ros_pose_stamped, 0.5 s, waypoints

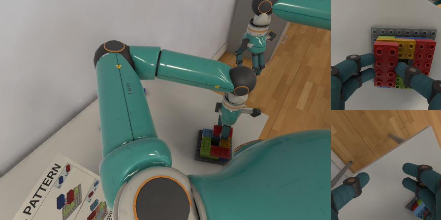R 516 -170 161, -7 -1 -100, -98 -21 7, 45, tips 0 -32 145, 12 31 147, -12 31 147. L 329 -20 84, 3 -3 -100, -90 44 -4, 26, tips 0 21 144, 12 -22 146, -12 -22 146. Base. Camera 28 216 640, 61 -9 -79, -20 -98 -5
right_pose: {position: {x: 0.5165, y: -0.1702, z: 0.1612}, orientation: {x: 0.777, y: -0.628, z: -0.024, w: 0.025}}
right_gripper: {position: 0.0454}
right_thumb: {thumb_x: 0.0000, thumb_y: -0.0318, thumb_z: 0.1451}
right_index: {index_x: 0.0115, index_y: 0.0307, index_z: 0.1465}
right_middle: {middle_x: -0.0115, middle_y: 0.0307, middle_z: 0.1469}
left_pose: {position: {x: 0.3294, y: -0.0202, z: 0.0842}, orientation: {x: -0.528, y: 0.849, z: -0.020, w: 0.006}}
left_gripper: {position: 0.0256}
left_thumb: {thumb_x: 0.0000, thumb_y: 0.0209, thumb_z: 0.1442}
left_index: {index_x: 0.0115, index_y: -0.0220, index_z: 0.1460}
left_middle: {middle_x: -0.0115, middle_y: -0.0215, middle_z: 0.1459}
base: {forward: 0.0000, left: 0.0000, turn_left: 0.000}

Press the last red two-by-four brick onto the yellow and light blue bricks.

right_thumb: {thumb_x: 0.0000, thumb_y: -0.0322, thumb_z: 0.1451}
right_index: {index_x: 0.0115, index_y: 0.0299, index_z: 0.1468}
right_middle: {middle_x: -0.0115, middle_y: 0.0306, middle_z: 0.1469}
left_pose: {position: {x: 0.3315, y: -0.0194, z: 0.0726}, orientation: {x: -0.531, y: 0.847, z: -0.013, w: 0.013}}
left_gripper: {position: 0.0109}
left_thumb: {thumb_x: 0.0000, thumb_y: -0.0006, thumb_z: 0.1343}
left_index: {index_x: 0.0115, index_y: -0.0044, index_z: 0.1395}
left_middle: {middle_x: -0.0115, middle_y: -0.0032, middle_z: 0.1397}
base: {forward: 0.0000, left: 0.0001, turn_left: 0.000}
